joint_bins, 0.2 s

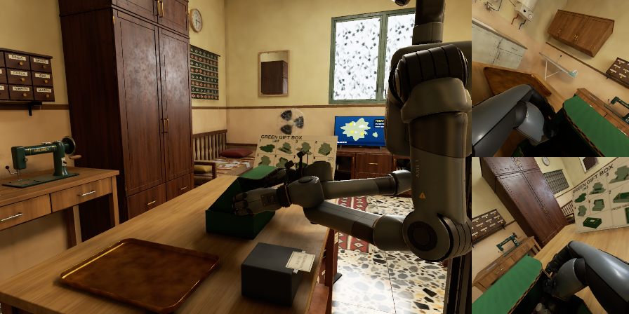R joints -19 13 -28 108 -63 -37 150, 531 -156 127, 82 45 -37, 48 -88 0, 6, tips 17 35 124, 25 60 126, 6 57 126, -14 61 120. L joints -10 13 -41 101 -70 -53 159, 528 79 118, 84 -40 -37, -44 -90 -2, 3, tips 17 -35 123, 24 -56 125, 6 -54 126, -13 -56 120. Torso joints 694. Camera 150 899 400, 42 -89 -15, -91 -42 -1

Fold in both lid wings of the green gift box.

116 141 125 156 152 116 101 35 128 124 128 129 134 127 128 132 127 128 132 128 128 128 128 128 128 128 128 1 127 128 128 128 129 127 128 128 128 128 128 128 128
